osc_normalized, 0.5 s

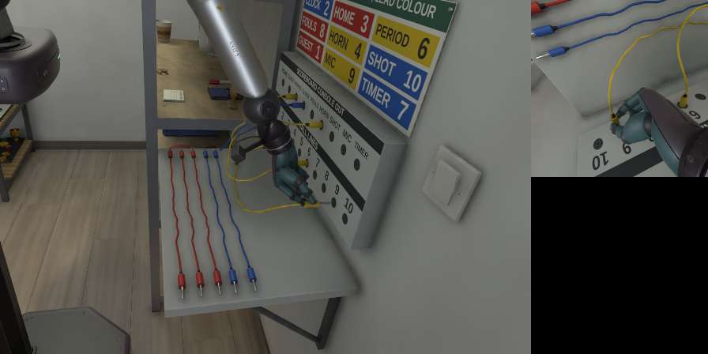R 678 -176 149, 65 -60 -47, -2 60 -80, 2, tips 17 35 124, 17 59 126, 7 45 63, -10 43 55, -22 42 50. Base. Camera 350 -807 607, 28 81 -51, 96 -25 13

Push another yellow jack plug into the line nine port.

[0.012, -0.003, 0.000, 0.001, 0.024, 0.045, 0.99, 0.000, 0.000, 0.000, 0.000, 0.000, 0.000, 0.000, 0.000, 0.000, 0.000, 0.000, 0.000, 0.000, 0.000, 0.000, 0.000, 0.000, 0.000]
